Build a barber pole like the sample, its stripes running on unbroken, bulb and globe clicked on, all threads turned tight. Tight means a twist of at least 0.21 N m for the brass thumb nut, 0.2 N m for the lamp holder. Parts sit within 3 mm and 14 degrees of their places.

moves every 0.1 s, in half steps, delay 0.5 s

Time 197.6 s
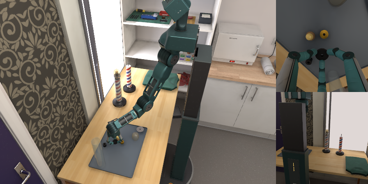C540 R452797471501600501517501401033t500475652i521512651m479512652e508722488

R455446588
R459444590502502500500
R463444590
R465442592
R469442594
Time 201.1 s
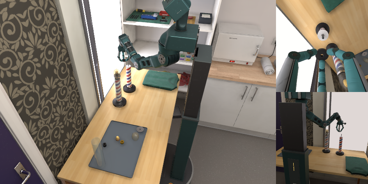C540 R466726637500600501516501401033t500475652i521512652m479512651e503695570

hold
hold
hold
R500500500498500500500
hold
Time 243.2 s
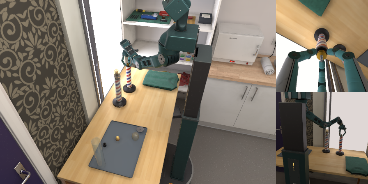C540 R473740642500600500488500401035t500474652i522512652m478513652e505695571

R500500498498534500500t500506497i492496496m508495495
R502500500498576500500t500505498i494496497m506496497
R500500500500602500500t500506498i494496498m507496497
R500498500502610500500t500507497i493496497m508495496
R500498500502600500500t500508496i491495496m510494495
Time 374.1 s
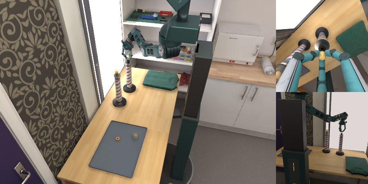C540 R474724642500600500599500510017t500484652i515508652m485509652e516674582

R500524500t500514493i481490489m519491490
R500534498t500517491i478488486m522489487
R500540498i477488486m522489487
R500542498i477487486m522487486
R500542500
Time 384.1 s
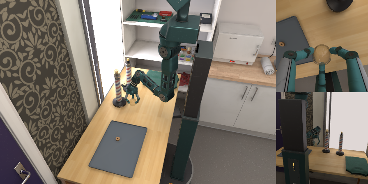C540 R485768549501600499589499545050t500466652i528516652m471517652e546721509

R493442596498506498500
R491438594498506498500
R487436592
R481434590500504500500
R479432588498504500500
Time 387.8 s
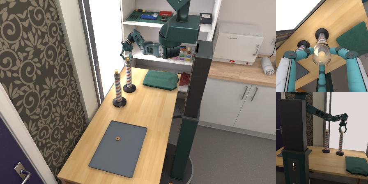C540 R474728643500600500599500511050t500467652i528516651m471517651e515671584

hold
R500536500
R500528500
R500518500
R500508500
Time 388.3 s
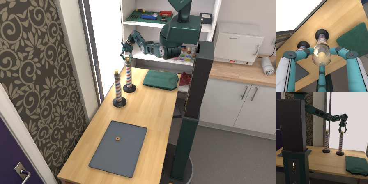C540 R474729643499600502599501511049t500467651i528516651m471517650e515670584

R500500500
R500494500
R500494500
hold
hold
Rt500507498i491495497m509495497
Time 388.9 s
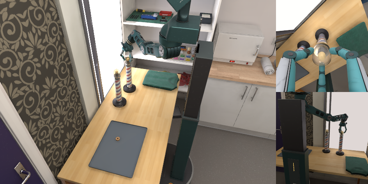C540 R474728643499600501599500511050t500466651i528516651m471517650e515671584

Rt500501500i499500500m500500501
Rt500499500i501500500m499500500
Rt500499500i501501500m499501500
Rt500498499i501501499m499501499
R500498498t500497500i502501500m498501500
R500486498t500495500i506503500m496502500
R500472498i506503501
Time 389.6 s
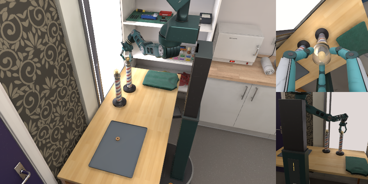C540 R474728643500600500599500511052t500466652i529516652m470517652e515672583

R500444500t500497501
R502418500496502500500m498501501
R504402500490502498500
R506398500484502496500t500499500
R508400500484504494500
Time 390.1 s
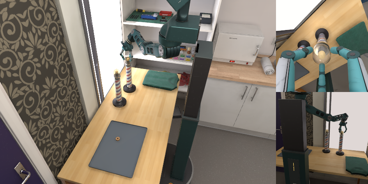C540 R474726643500600500599500511059t500461652i532518652m467519652e515672583

R508410498486504496500
R506442496490502498500
R504472496
R502492498498500498500
hold
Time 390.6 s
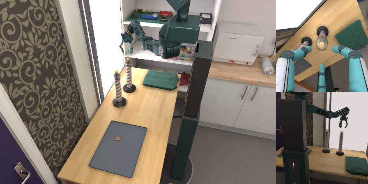C540 R474705643501600494600499509067t500458653i536521652m463521653e514660588

hold
hold
hold
hold
hold
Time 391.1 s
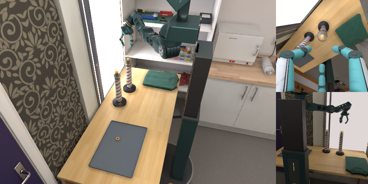C540 R476692642503599487600498508067t500457653i536521652m463521653e514647591

hold
hold
hold
hold
hold
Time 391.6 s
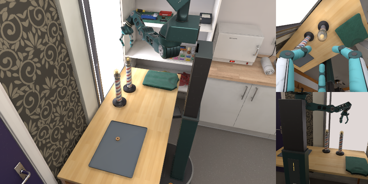C540 R476692643504599486600497508067t500457653i536521652m463521653e514646591

hold
hold
hold
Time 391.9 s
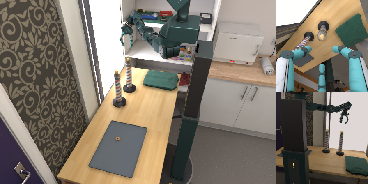C540 R476692643504599486600497508067t500457653i536521652m463521653e514647591

hold
hold
hold
R500500500
done
